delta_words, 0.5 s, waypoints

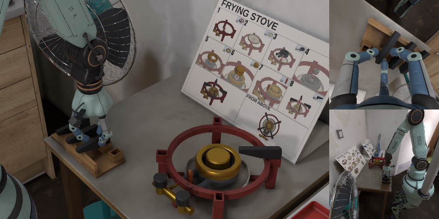R -177 846 995, 0 100 1, -66 -1 75, 31, tips 0 -23 147, 20 12 146, -20 12 147. Base. Camera 909, 0 61 79, 100 1 0

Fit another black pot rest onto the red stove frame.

R down 10 tipaway 0 close 8t500505500i497498500m504497500
